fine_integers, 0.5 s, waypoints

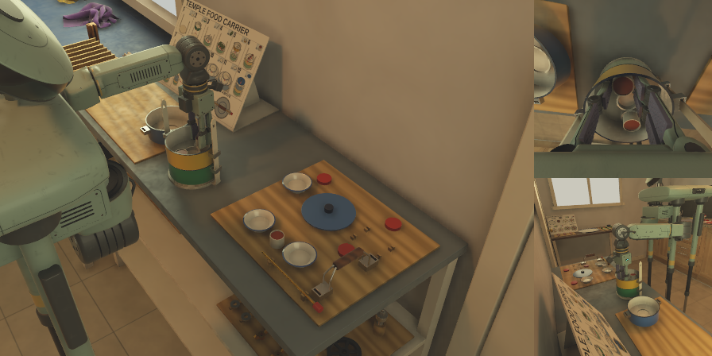R 625 332 881, 0 0 -100, 15 -99 0, 36. Base. Camera 36 -776 1742, 46 63 -63, 80 -59 0
62494,33178,88053,-31305,-2296,69,3605,0,0,0

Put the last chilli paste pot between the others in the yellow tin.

62335,31243,99333,-31361,-1265,16,3608,3,2,0
